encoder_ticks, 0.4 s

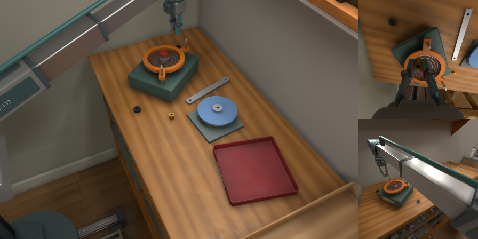R joints -16 102 219 219 0 -102 3, 892 249 204, 0 0 -100, 23 -97 0, 18. Torso joints 614. Base. Camera 419 -774 916, 28 60 -75, 90 -44 -1
1861,3209,219,219,2048,888,2086,18,614,0,0,2048

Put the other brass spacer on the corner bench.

1787,3187,179,179,2048,909,2160,0,614,0,0,2048
